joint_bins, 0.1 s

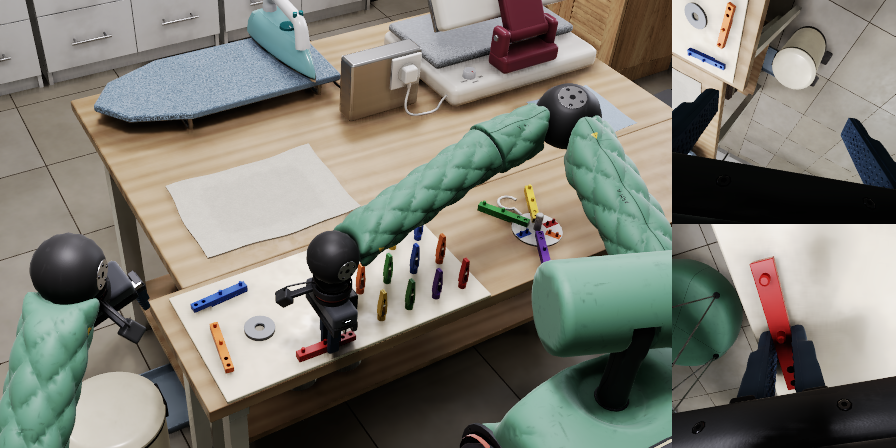R joints 107 10 -102 115 -78 75 8, 530 186 25, 0 0 -100, 100 7 0, 15. L joints 128 99 -85 125 -71 104 -132, 454 567 295, 37 -16 -91, -23 94 -26, 110. Torso joints 453. Base. Camera -440 630 1214, 69 -32 -65, -40 -92 3

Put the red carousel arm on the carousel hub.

131 130 131 128 132 130 134 0 128 128 128 128 128 128 128 255 128 128 128 128
